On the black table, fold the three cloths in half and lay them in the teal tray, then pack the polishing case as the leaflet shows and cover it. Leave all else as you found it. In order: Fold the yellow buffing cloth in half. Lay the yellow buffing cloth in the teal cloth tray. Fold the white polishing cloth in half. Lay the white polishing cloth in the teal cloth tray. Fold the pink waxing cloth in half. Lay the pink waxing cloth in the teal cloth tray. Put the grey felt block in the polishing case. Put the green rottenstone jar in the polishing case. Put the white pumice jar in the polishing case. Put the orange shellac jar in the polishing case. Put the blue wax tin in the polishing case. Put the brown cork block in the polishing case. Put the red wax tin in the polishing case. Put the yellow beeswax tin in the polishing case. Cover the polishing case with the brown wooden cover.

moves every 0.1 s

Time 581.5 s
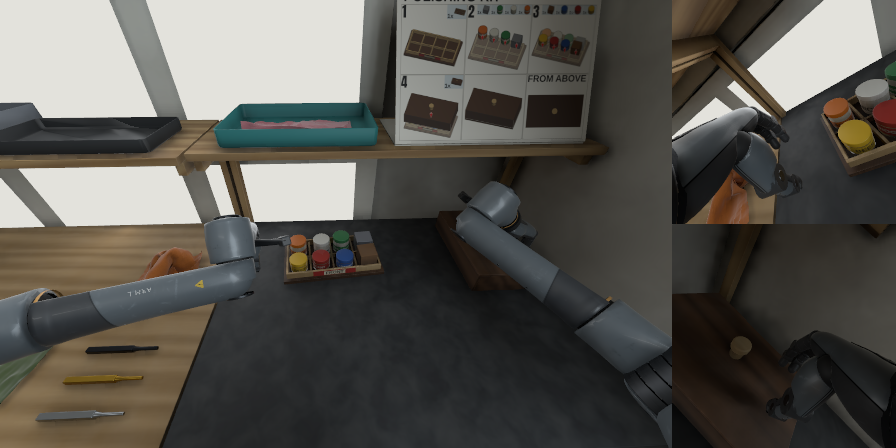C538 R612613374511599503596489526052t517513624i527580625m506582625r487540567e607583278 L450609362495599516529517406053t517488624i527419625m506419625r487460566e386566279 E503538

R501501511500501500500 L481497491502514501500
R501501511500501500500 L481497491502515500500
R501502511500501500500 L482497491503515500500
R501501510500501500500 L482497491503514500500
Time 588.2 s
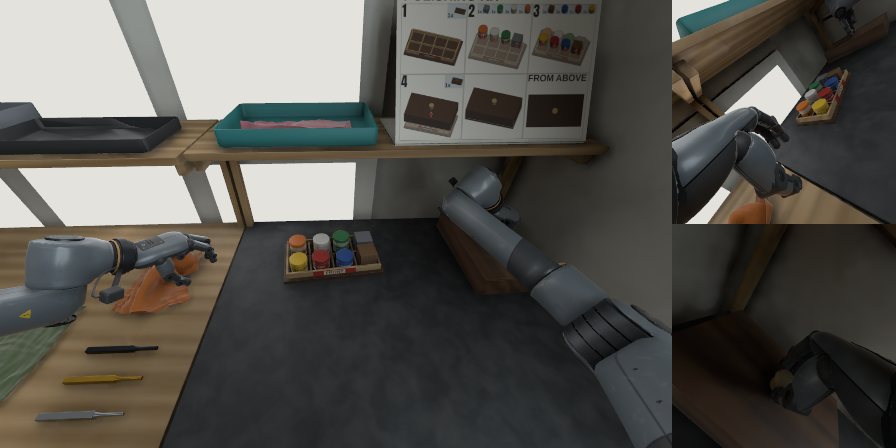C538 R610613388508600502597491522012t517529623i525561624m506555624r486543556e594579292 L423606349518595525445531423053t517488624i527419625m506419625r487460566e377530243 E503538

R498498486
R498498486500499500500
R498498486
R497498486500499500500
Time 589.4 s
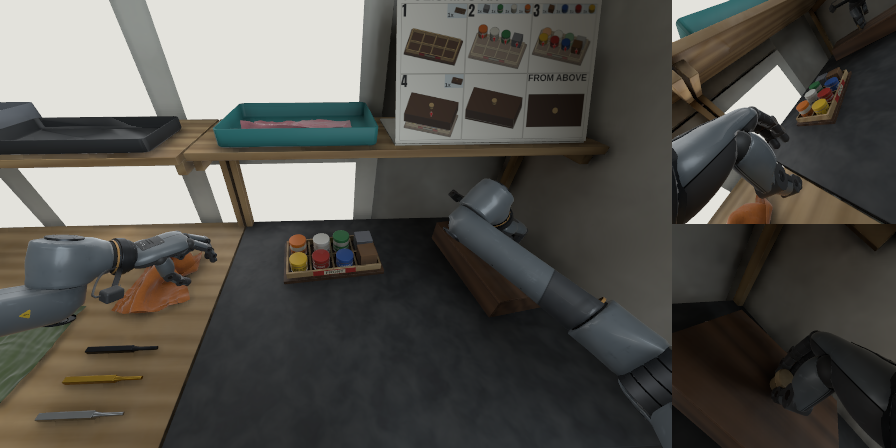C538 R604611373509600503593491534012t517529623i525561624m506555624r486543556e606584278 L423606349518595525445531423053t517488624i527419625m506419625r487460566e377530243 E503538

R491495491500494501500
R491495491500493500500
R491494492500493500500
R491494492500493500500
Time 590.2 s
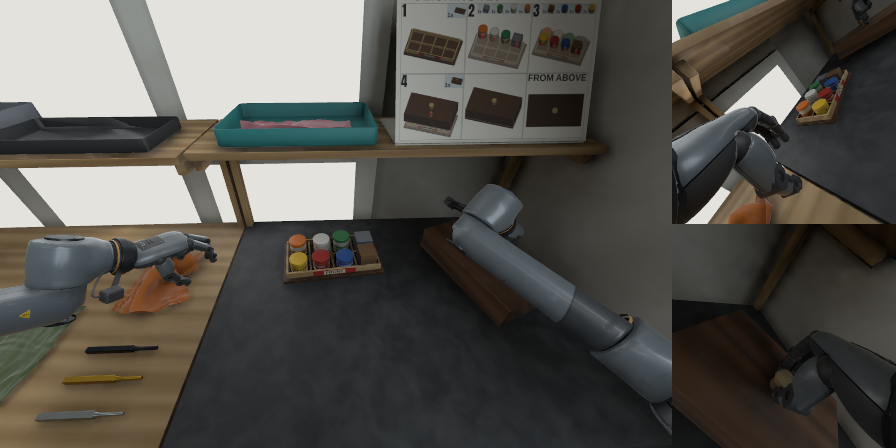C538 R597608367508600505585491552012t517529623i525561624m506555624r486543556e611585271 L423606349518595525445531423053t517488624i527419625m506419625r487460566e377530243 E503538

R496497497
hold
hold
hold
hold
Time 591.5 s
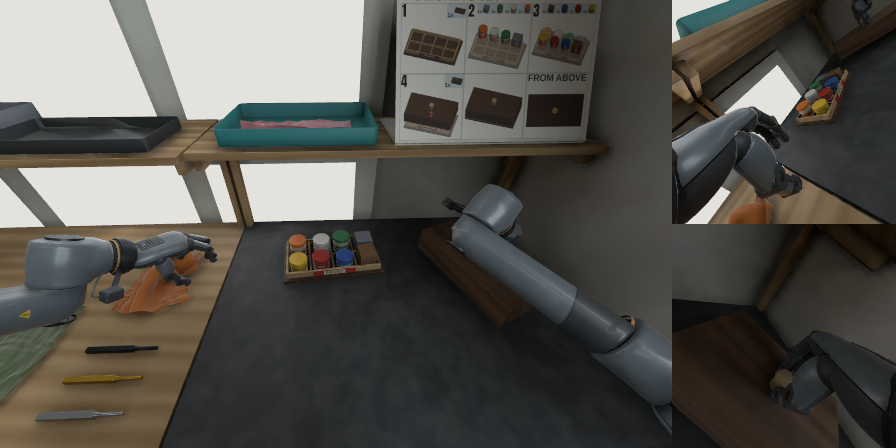C538 R595607366508600505583491555012t517529623i525561624m506555624r486543556e611585271 L423606349518595525445531423053t517488624i527419625m506419625r487460566e377530243 E503538

R493494499499495500500
R493493499500495500500
R492493498500495500500
R492494498499495500500
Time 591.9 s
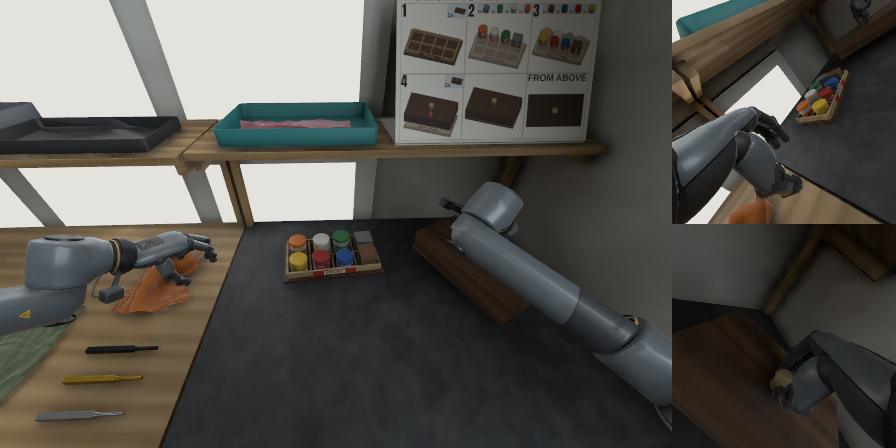C538 R592605366507600504579492561012t517529623i525561624m506555624r486543556e612584271 L423606349518595525445531423053t517488624i527419625m506419625r487460566e377530243 E503538

R491494499499495500500
R490494499499494500500
R489494499499494500500
R490493499500494500500
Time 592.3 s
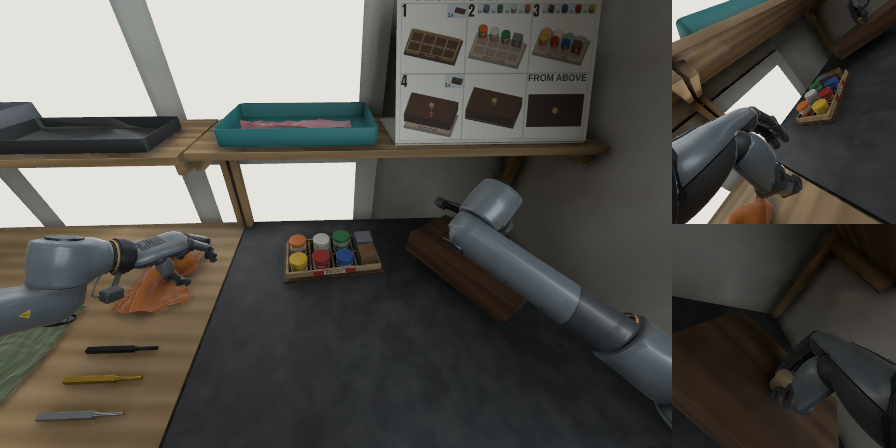C538 R588603366507600503573492568012t517529623i525561624m506555624r486543556e612584271 L423606349518595525445531423053t517488624i527419625m506419625r487460566e377530243 E503538

R489493499500493500500e502495500
R489493499500493500500
R488493499499493500500
R487494499499493501500
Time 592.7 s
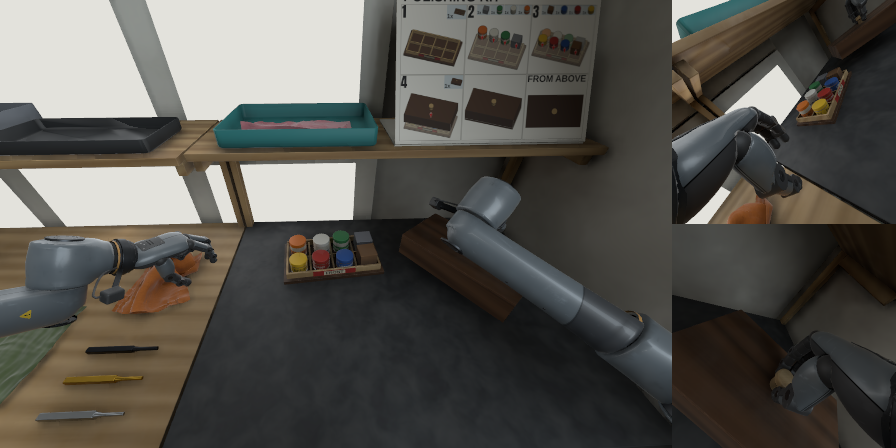C538 R583601365507600503566493575012t517529623i525561624m506555624r486543556e612583271 L423606349518595525445531423053t517488624i527419625m506419625r487460566e377530244 E503538

R487494499500493501500
R487495499500492500500
R486495499500492500500
R485494499500492500500
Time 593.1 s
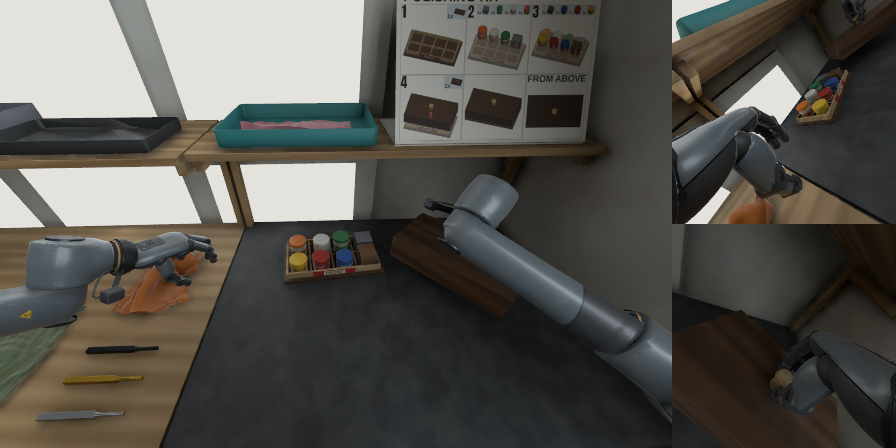C538 R577600365506600504557493582012t517529623i525561624m506555624r486543556e612582272 L423606349518595525445531423053t517488624i527419625m506419625r487460566e377530244 E503538

R485494499500492500500i499483493m500491496
R485495499500492500500
R484495500500491501500
R484494500500491501500
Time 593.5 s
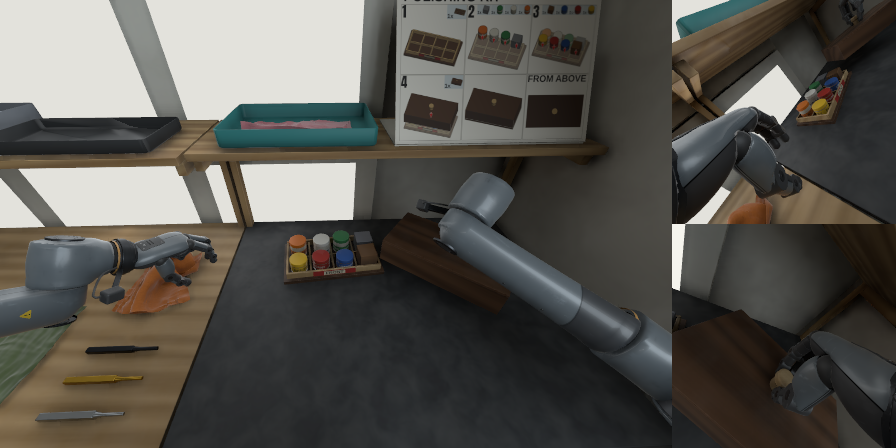C538 R570598365505600504546494589012t517529623i525561624m506555624r486543556e611582273 L423606349518595525445531423053t517488624i527419625m506419625r487460566e377530244 E503538

R484494500500492500500
R483495500501491500500
R482496500501491500500
R482497500500492500500e498497505
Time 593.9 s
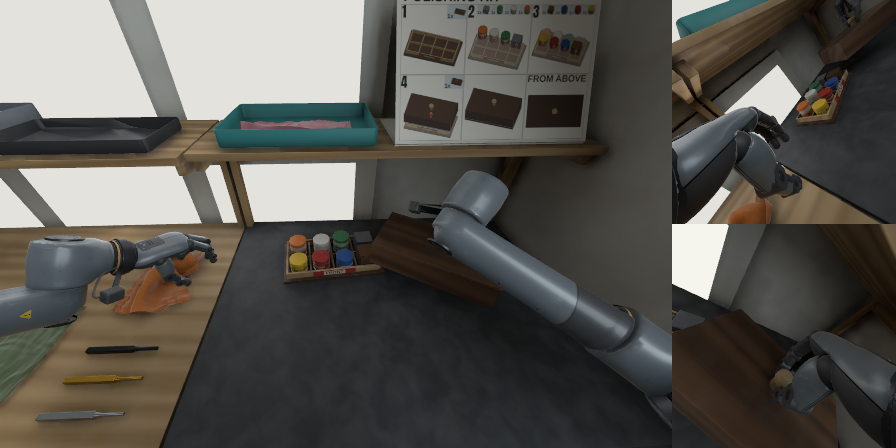C538 R563596365505600506534493594012t517529623i525561624m506555624r486543556e610582274 L423606349518595525445531423053t517488624i527419625m506419625r487460566e377530244 E503538

R482497501500492500500
R482496501500491500500
R482497501500492501500
R482498502500492501500
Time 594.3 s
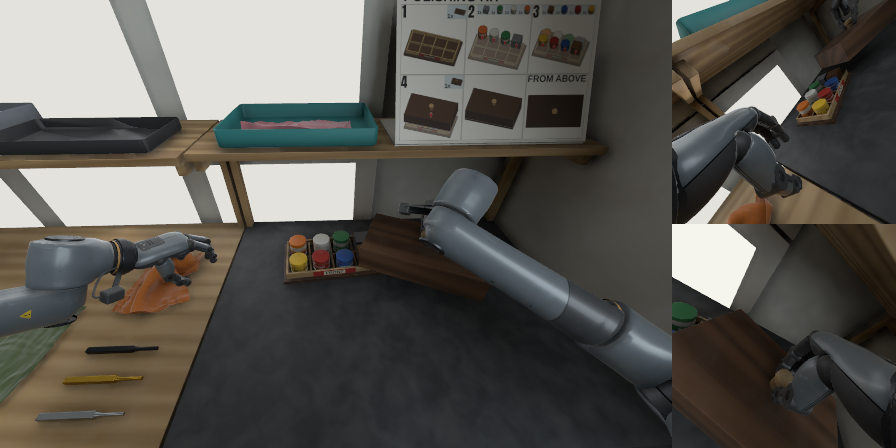C538 R555596366504600506522493597012t517529623i525561624m506555624r486543556e609582277 L423606349518595525445531423053t517488624i527419625m506419625r487460566e377530244 E503538

R481499503500492500500
R480499503500492500500
R480498504500492500500
R479498504500492500500
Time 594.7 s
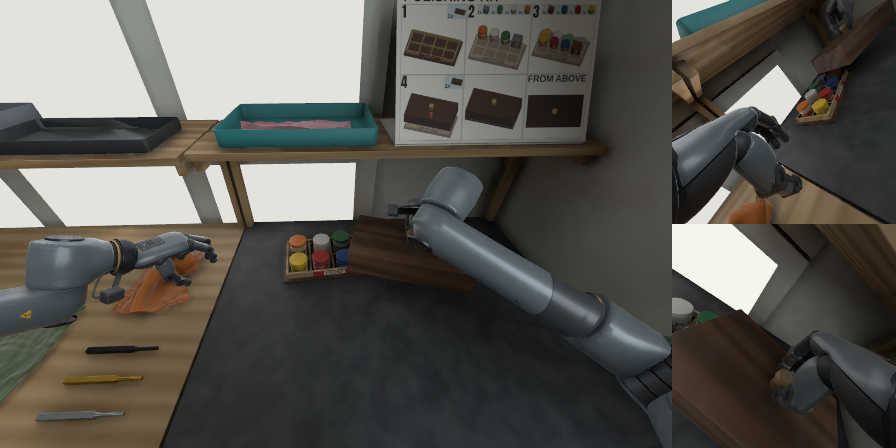C538 R547596368504600506510493599012t517529623i525561624m506555624r486543556e605582280 L423606349518595525445531423053t517488624i527419625m506419625r487460566e377530243 E503538

R479498504500493500500
R480499505500493501500
R479498505501493501500
R480498505501493500500
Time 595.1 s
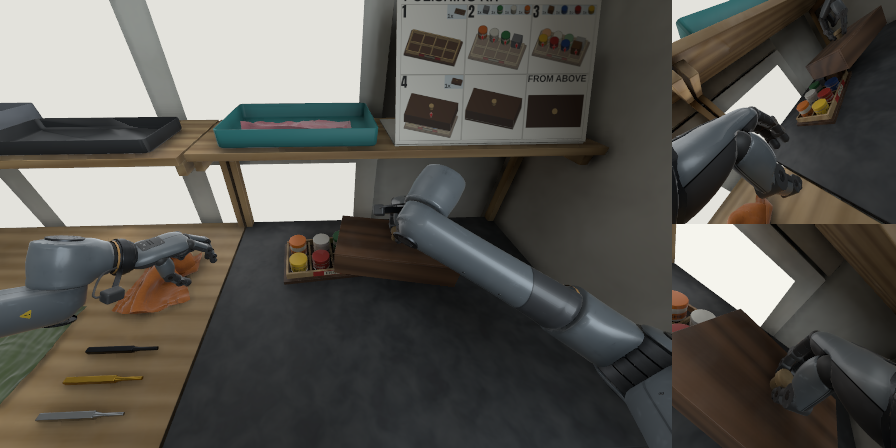C538 R538596370503600507500493600012t517529623i525561624m506555624r486543556e601582284 L423606349518595525445531423053t517488624i527419625m506419625r487460566e377530243 E503538

R480498506500493500500
R480499507500493500500
R479499507500494500500
R480498506500495501500
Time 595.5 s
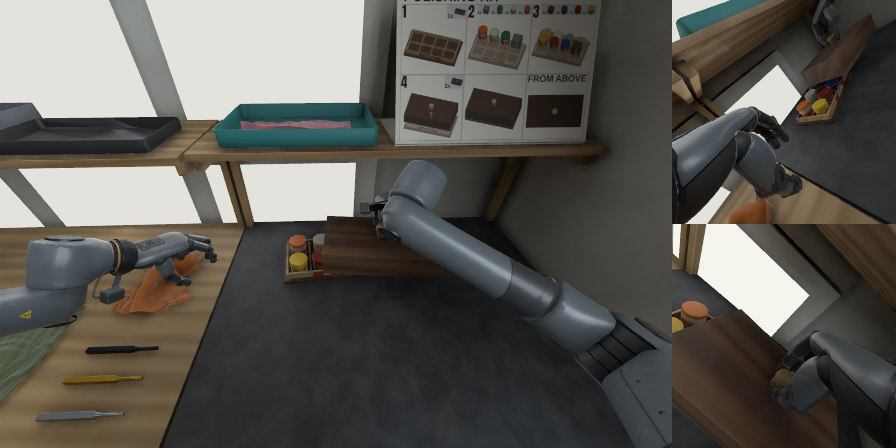C538 R529596373502600507490493599012t517529623i525561624m506555624r486543556e596582289 L423606349518595525445531423053t517488624i527419625m506419625r487460566e377530243 E503538

R481498506500495501500
R482499506501496500500e491495509
R482499507501496500500
R482498507500496500500
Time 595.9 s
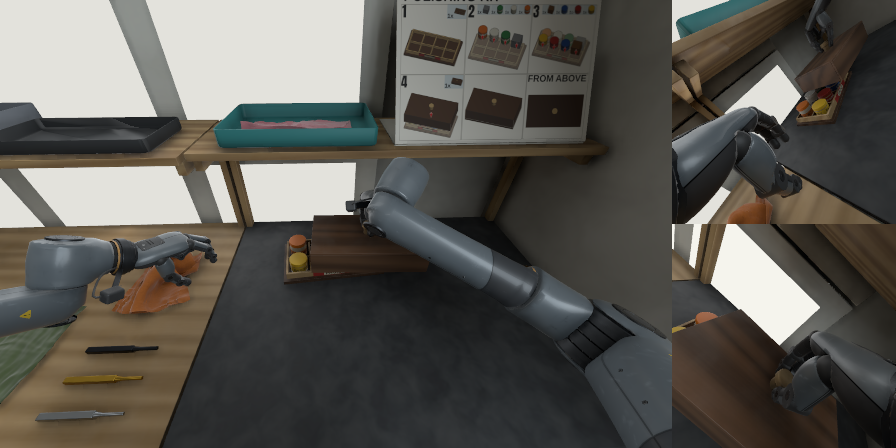C538 R521596376502600507484493598012t517529623i525561624m506555624r486543556e592580293 L423606349518595525445531423053t517488624i527419625m506419625r487460566e377530243 E503538

R482498508500496500500
R482499508500497500500
R482499508500497501500
R483499508501497501500
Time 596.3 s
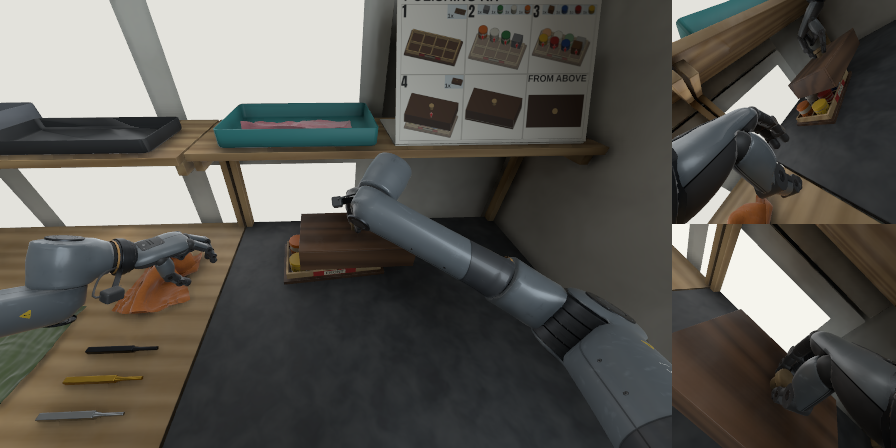C538 R513596380501600507479493597012t517529623i525561624m506555624r486543556e586579296 L423606349518595525445531423053t517488624i527419625m506419625r487460566e377530243 E503538

R484499508501497500500
R484499508
R485499507500498500500
R486499507500498500500
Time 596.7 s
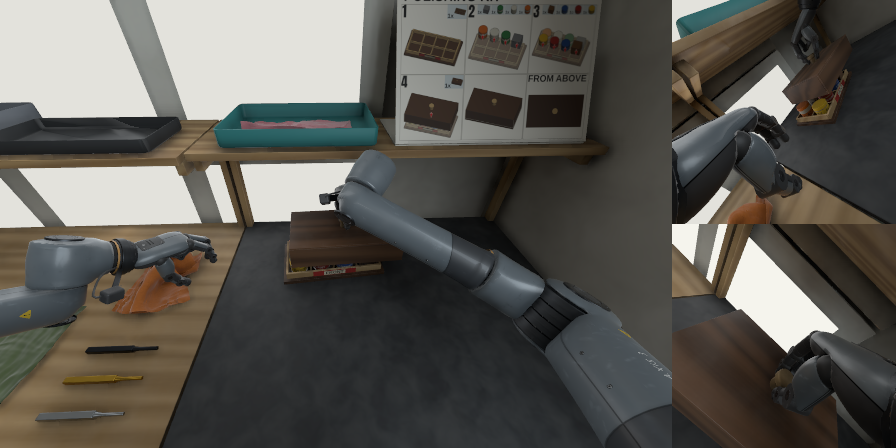C538 R506596383501600507475493597012t516529623i525561624m506555624r486543556e580578299 L423606349518595525445531423053t517488624i527419625m506419625r487460566e377530243 E503538

R488499507500498500500
R489499506
R489501505501499501500
R490502505501499500500
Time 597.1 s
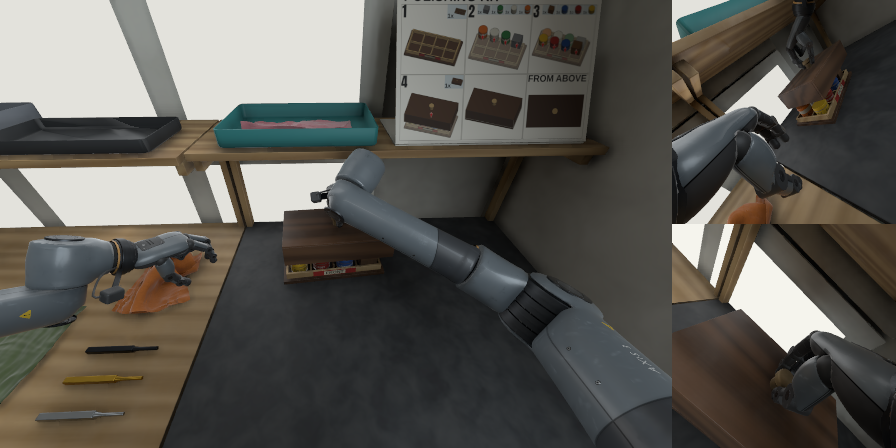C538 R501597386501600508474493596012t516529623i525561624m506555624r486543556e575577301 L423606349518595525445531423053t517488624i527419625m506419625r487460566e377530243 E503538

R492505505500499500500
R493508504500499500500
R496510502
R498510500
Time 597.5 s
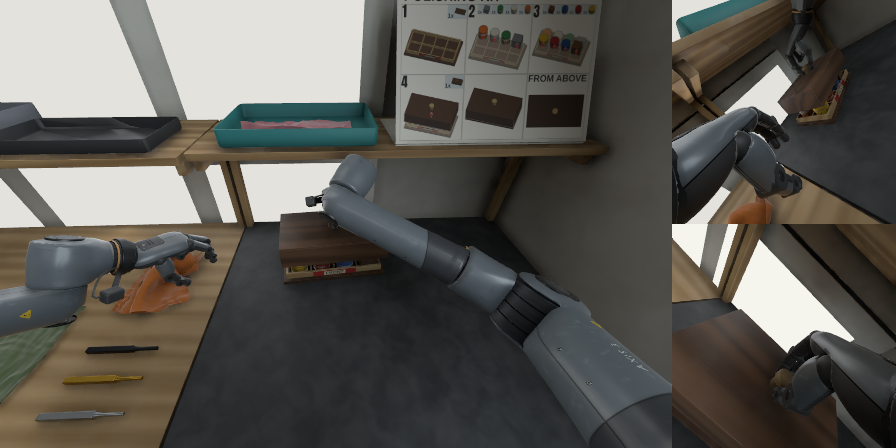C538 R499601387501600508472493596012t516529623i525561624m506555624r486543556e572577302 L423606349518595525445531423053t517488624i527419625m506419625r487460566e377530243 E503538

R500510499
R501508499
R501504499m500492496
hold
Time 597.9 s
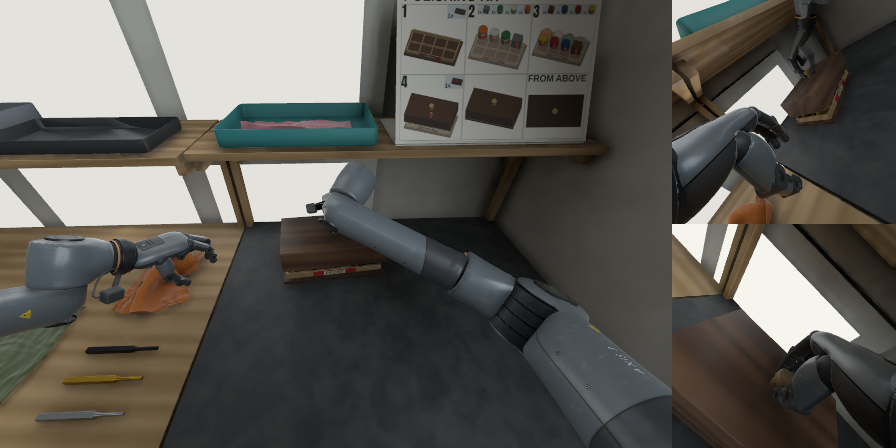C538 R499604387501600508472493596012t516529623i525561624m506555624r486543556e572579301 L423606349518595525445531423053t517488624i527419625m506419625r487460566e377530243 E503538

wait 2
R499500499
R498502499501500500500
R497503498
R498503499
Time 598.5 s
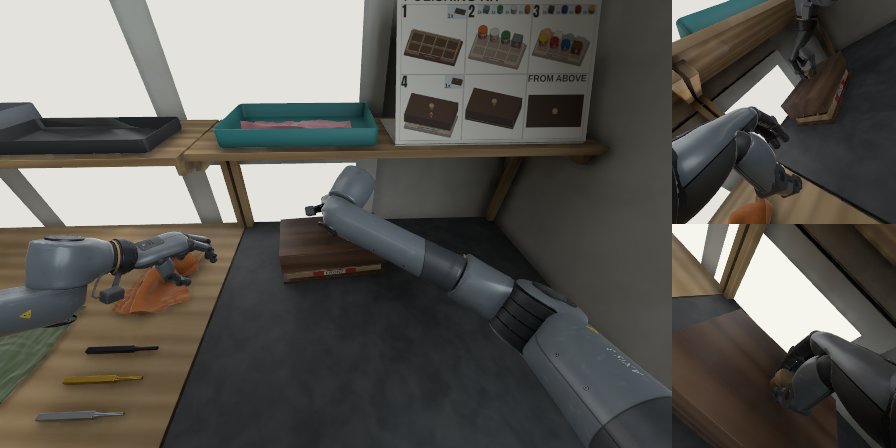C538 R498605387501600508472492596012t516529623i525561624m506555624r486543556e572580301 L423606349518595525445531423053t517488624i527419625m506419625r487460566e377530243 E503538

R500504499
R501505499
R500504499
R500504500
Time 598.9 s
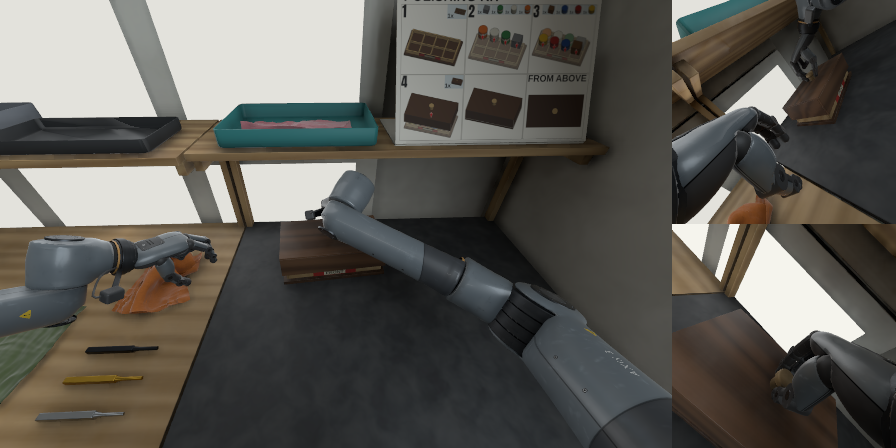C538 R498608387501600509473492596012t516529623i525561624m506555624r486543556e572581300 L423606349518595525445531423053t517488624i527419625m506419625r487460566e377530243 E503538

R500504500
R500504499
R500504499
R500505499
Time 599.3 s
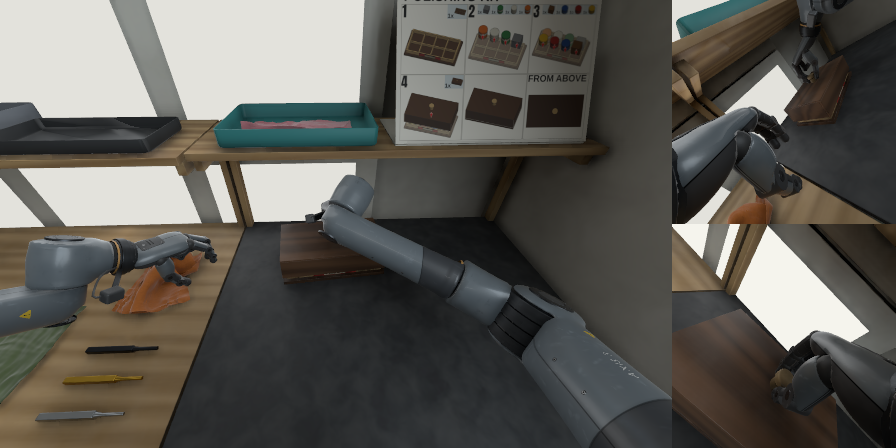C538 R498610387501600508472492596012t516529623i525561624m506555624r486543556e572582300 L423606349518595525445531423053t517488624i527419625m506419625r487460566e377530243 E503538

R500505500
R500504500e501499501
R500503499
R500502499
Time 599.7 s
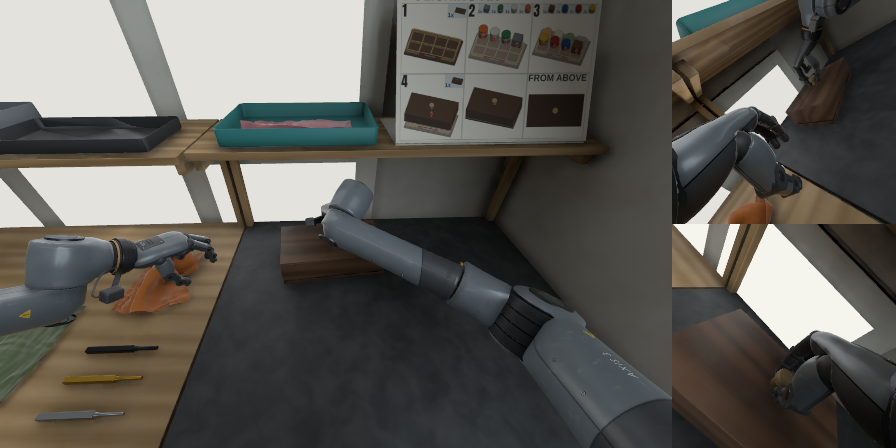C538 R498612387501600509472492596012t516529623i525561624m506555624r486543556e572582300 L423606349518595525445531423053t517488624i527419625m506419625r487460566e377530243 E503538

R500503499
R500503500
R501503500
R501502500500500499500
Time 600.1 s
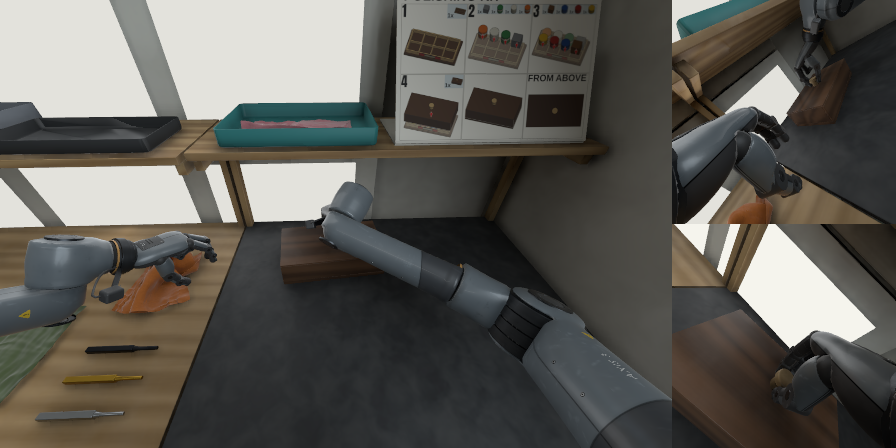C538 R498613387501600509472492596012t516529623i525561624m506555624r486543556e572583300 L423606349518595525445531423053t517488624i527419625m506419625r487460566e377530244 E503538

R500499500500500500500
R500499500
hold
hold
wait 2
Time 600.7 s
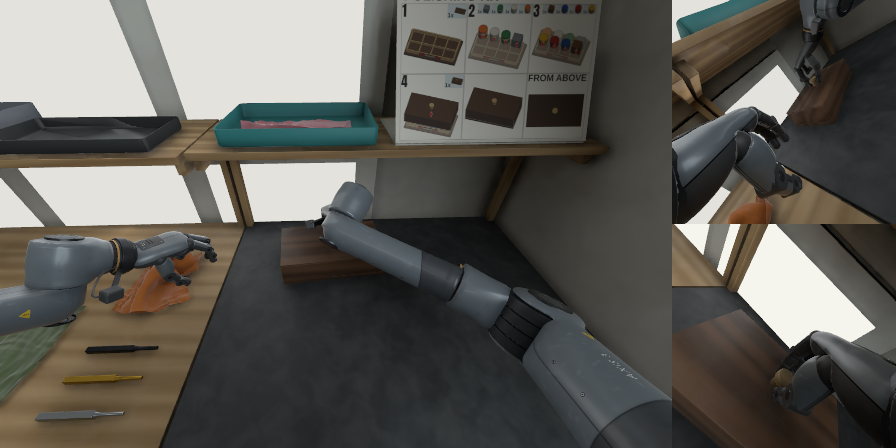C538 R498613387501600509472492596012t516529623i525561624m506555624r486543556e572582300 L423606349518595525445531423053t517488624i527418625m506419625r487460566e377530243 E503538

R500500500t504522493i499484494m500493498 Lt500501500i500499500m500499500
Rt502510498i499492498m500497499 Lt500507500i501493500m500493500
R500500499500500499500t500499500i500501500m500500499 Lm500493500
Rm500501500
Rt500498500i500501500m500502500 Lm500498500
